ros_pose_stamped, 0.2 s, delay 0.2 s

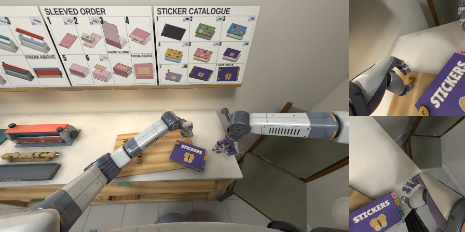R 416 -232 76, -8 57 -82, 11 -81 -57, 13, tips 15 33 124, 24 61 125, 6 61 125, -10 40 66, -21 39 59. L 551 -93 40, 2 -3 -100, -70 71 -4, 33, tips 15 -23 124, 24 -71 125, 6 -70 125, -10 -40 66, -22 -39 59. Base. Head -3 45. Camera 131 -4 622, 70 -3 -71, -4 -100 0
right_pose: {position: {x: 0.4156, y: -0.2318, z: 0.0761}, orientation: {x: -0.952, y: -0.062, z: 0.020, w: 0.300}}
right_gripper: {position: 0.0131}
right_thumb: {thumb_x: 0.0152, thumb_y: 0.0329, thumb_z: 0.1242}
right_index: {index_x: 0.0240, index_y: 0.0611, index_z: 0.1254}
right_middle: {middle_x: 0.0064, middle_y: 0.0610, middle_z: 0.1253}
right_ring: {ring_x: -0.0097, ring_y: 0.0401, ring_z: 0.0659}
right_little: {little_x: -0.0214, little_y: 0.0389, little_z: 0.0594}
left_pose: {position: {x: 0.5510, y: -0.0928, z: 0.0402}, orientation: {x: -0.378, y: 0.926, z: -0.017, w: 0.006}}
left_gripper: {position: 0.0326}
left_thumb: {thumb_x: 0.0148, thumb_y: -0.0228, thumb_z: 0.1242}
left_index: {index_x: 0.0239, index_y: -0.0707, index_z: 0.1252}
left_middle: {middle_x: 0.0062, middle_y: -0.0702, middle_z: 0.1253}
left_ring: {ring_x: -0.0101, ring_y: -0.0402, ring_z: 0.0660}
left_little: {little_x: -0.0216, little_y: -0.0392, little_z: 0.0593}
base: {forward: 0.0000, left: 0.0000, turn_left: 0.000}
head: {pan: -0.044, tilt: 0.794}

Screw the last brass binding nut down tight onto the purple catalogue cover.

right_pose: {position: {x: 0.4157, y: -0.2318, z: 0.0760}, orientation: {x: -0.952, y: -0.062, z: 0.020, w: 0.300}}
right_gripper: {position: 0.0129}
right_thumb: {thumb_x: 0.0152, thumb_y: 0.0330, thumb_z: 0.1242}
right_index: {index_x: 0.0239, index_y: 0.0617, index_z: 0.1257}
right_middle: {middle_x: 0.0063, middle_y: 0.0616, middle_z: 0.1251}
right_ring: {ring_x: -0.0098, ring_y: 0.0401, ring_z: 0.0661}
right_little: {little_x: -0.0212, little_y: 0.0389, little_z: 0.0595}
left_pose: {position: {x: 0.5518, y: -0.0929, z: 0.0233}, orientation: {x: -0.378, y: 0.926, z: -0.017, w: 0.006}}
left_gripper: {position: 0.0327}
left_thumb: {thumb_x: 0.0146, thumb_y: -0.0225, thumb_z: 0.1242}
left_index: {index_x: 0.0238, index_y: -0.0707, index_z: 0.1252}
left_middle: {middle_x: 0.0061, middle_y: -0.0701, middle_z: 0.1255}
left_ring: {ring_x: -0.0101, ring_y: -0.0402, ring_z: 0.0662}
left_little: {little_x: -0.0211, little_y: -0.0394, little_z: 0.0592}
base: {forward: 0.0001, left: 0.0001, turn_left: 0.000}
